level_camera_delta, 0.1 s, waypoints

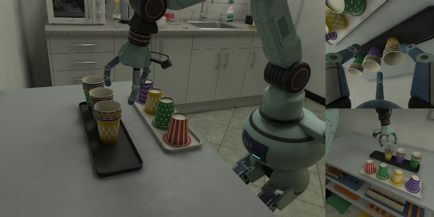R -84 294 711, -21 97 15, -64 -2 -77, 99, tips 0 -57 147, 50 29 146, -50 29 146. Base. Camera 1306, 3 44 90, 100 -7 0

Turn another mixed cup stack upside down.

R474500482506491495501t500500500i500500500m500500500 B500500500
